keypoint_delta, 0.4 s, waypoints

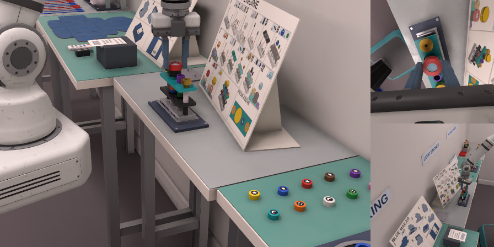R -16 345 1088, 1 100 0, 98 -1 19, 35. Base. Camera 481, 1 42 91, 100 -2 0

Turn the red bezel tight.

R500500500491500499510500502 B500500500
